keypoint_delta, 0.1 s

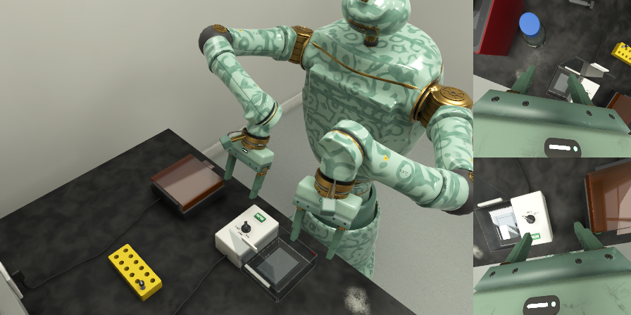R 14 767 719, -24 94 -25, -70 1 72, 84. L 151 652 457, -18 94 -28, -84 0 54, 65. Camera 922, 0 68 73, 100 0 0

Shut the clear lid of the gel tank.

R487496518501501503501500503 L454504520498499510489500496
